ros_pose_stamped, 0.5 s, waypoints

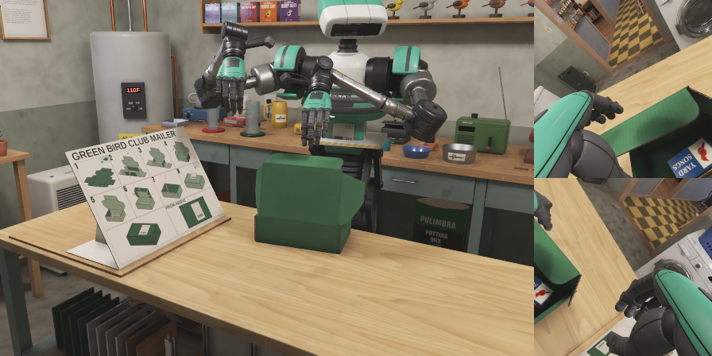R 506 -208 348, -5 -1 -100, 95 31 -5, 28, tips 15 25 124, 21 68 125, 4 68 125, -13 69 122, -28 71 109. L 502 -4 269, 14 3 -99, -98 -12 -14, 96, tips 15 10 124, 21 -103 125, 4 -104 125, -12 -104 121, -28 -102 103. Base. Camera 1714 306 522, -91 -32 -28, -34 94 0
right_pose: {position: {x: 0.5062, y: -0.2076, z: 0.3480}, orientation: {x: -0.585, y: -0.811, z: 0.019, w: 0.018}}
right_gripper: {position: 0.0283}
right_thumb: {thumb_x: 0.0147, thumb_y: 0.0250, thumb_z: 0.1244}
right_index: {index_x: 0.0209, index_y: 0.0682, index_z: 0.1252}
right_middle: {middle_x: 0.0043, middle_y: 0.0684, middle_z: 0.1251}
right_ring: {ring_x: -0.0126, ring_y: 0.0692, ring_z: 0.1216}
right_little: {little_x: -0.0276, little_y: 0.0710, little_z: 0.1094}
left_pose: {position: {x: 0.5017, y: -0.0044, z: 0.2687}, orientation: {x: -0.748, y: 0.660, z: -0.042, w: 0.058}}
left_gripper: {position: 0.0960}
left_thumb: {thumb_x: 0.0150, thumb_y: 0.0097, thumb_z: 0.1236}
left_index: {index_x: 0.0209, index_y: -0.1034, index_z: 0.1250}
left_middle: {middle_x: 0.0042, middle_y: -0.1036, middle_z: 0.1250}
left_ring: {ring_x: -0.0124, ring_y: -0.1043, ring_z: 0.1214}
left_little: {little_x: -0.0282, little_y: -0.1025, little_z: 0.1027}
base: {forward: 0.0000, left: 0.0000, turn_left: 0.000}

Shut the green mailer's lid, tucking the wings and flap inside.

right_pose: {position: {x: 0.5022, y: -0.2004, z: 0.3139}, orientation: {x: -0.695, y: -0.713, z: -0.066, w: 0.059}}
right_gripper: {position: 0.0361}
right_thumb: {thumb_x: 0.0147, thumb_y: 0.0210, thumb_z: 0.1244}
right_index: {index_x: 0.0209, index_y: 0.0722, index_z: 0.1252}
right_middle: {middle_x: 0.0043, middle_y: 0.0724, middle_z: 0.1251}
right_ring: {ring_x: -0.0126, ring_y: 0.0732, ring_z: 0.1216}
right_little: {little_x: -0.0276, little_y: 0.0750, little_z: 0.1094}
left_pose: {position: {x: 0.5097, y: 0.0525, z: 0.2641}, orientation: {x: -0.747, y: 0.657, z: -0.104, w: -0.007}}
left_gripper: {position: 0.0704}
left_thumb: {thumb_x: 0.0152, thumb_y: -0.0060, thumb_z: 0.1239}
left_index: {index_x: 0.0208, index_y: -0.0892, index_z: 0.1254}
left_middle: {middle_x: 0.0043, middle_y: -0.0894, middle_z: 0.1250}
left_ring: {ring_x: -0.0124, ring_y: -0.0900, ring_z: 0.1214}
left_little: {little_x: -0.0280, little_y: -0.0754, little_z: 0.1089}
base: {forward: 0.0000, left: 0.0002, turn_left: 0.000}
